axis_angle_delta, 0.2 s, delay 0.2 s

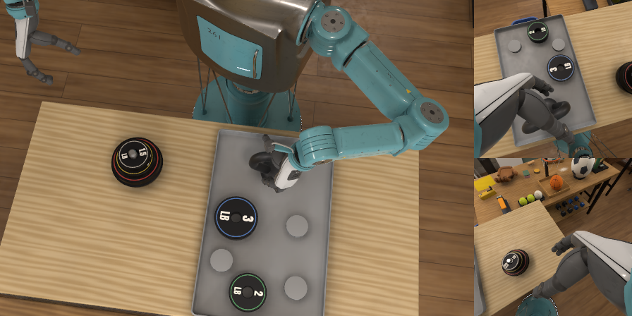R 476 -258 293, -15 65 -74, 74 -42 -52, 85, tips 15 -3 124, 21 96 126, 4 97 126. L 406 251 177, -34 -66 -67, -59 -40 70, 95, tips 15 8 124, 21 -102 125, 4 -102 125. Base. Camera 810 378 1313, -31 -16 -94, -49 87 1

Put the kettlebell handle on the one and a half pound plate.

right position: 0.0 0.0 0.0; gripper: 8.4; thumb: -0.1 0.0 0.0; index: 0.0 0.0 0.0; middle: 0.0 0.0 0.0
left position: -2.0 5.5 0.0; rotation: 0.17 0.95 0.25 8.1; thumb: 0.0 0.0 0.0; index: 0.0 0.0 0.0; middle: 0.0 0.0 0.0
